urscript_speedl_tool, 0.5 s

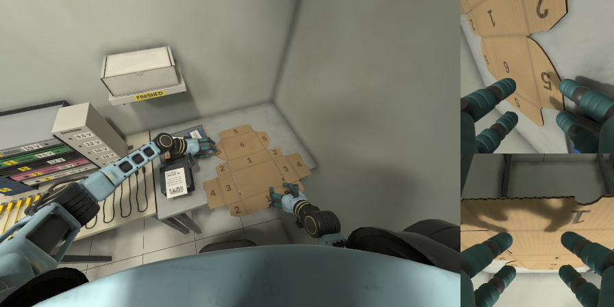R 197 633 226, -22 71 67, -95 0 -31, 44, tips 18 -30 132, 19 30 131, -19 30 131, -19 -30 131. L -94 626 422, 70 63 32, -66 75 -3, 38, tips 18 27 131, 19 -27 131, -19 -27 131, -19 27 131. Base. Head -7 57. Camera 1480, 0 84 54, 100 0 0

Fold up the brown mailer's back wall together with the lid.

speedl(in_tool([0.000, 0.000, 0.000, 0.00, 0.00, 0.00]), a=5) # right
rq_move(155) # right
set_thumb([0.000, 0.000, 0.000]) # right
set_index([0.000, 0.000, 0.000]) # right
set_middle([0.000, 0.000, 0.000]) # right
set_ring([0.000, 0.000, 0.000]) # right
speedl(in_tool([-0.001, 0.000, 0.000, 0.00, 0.00, 0.00]), a=5) # left
rq_move(167) # left
set_thumb([0.000, 0.000, 0.000]) # left
set_index([0.000, 0.000, 0.000]) # left
set_middle([0.000, 0.000, 0.000]) # left
set_ring([0.000, 0.000, 0.000]) # left
set_base([0.000, 0.000, 0.000])
set_head([0.00, 0.00])
